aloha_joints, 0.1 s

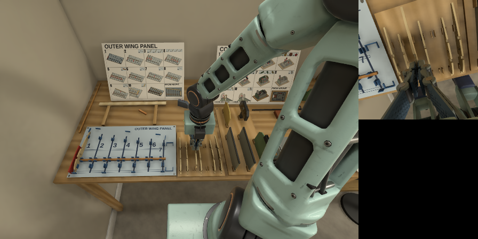R joints 28 17 45 140 -25 30 37, 327 66 951, 0 -1 -100, 0 -100 1, 3. Torso joints 406. Base. Head -1 52. Camera -5 134 1535, 62 -1 -78, -1 -100 0
[0.496, 0.298, 0.778, 2.439, -0.435, 0.529, 0.638, 0.02, 0.406, 0.000, 0.000, 0.000, -0.010, 0.899]

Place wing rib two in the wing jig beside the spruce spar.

[0.329, 0.336, 0.778, 2.385, -0.451, 0.559, 0.806, 0.00, 0.406, 0.000, 0.000, 0.000, -0.009, 0.899]
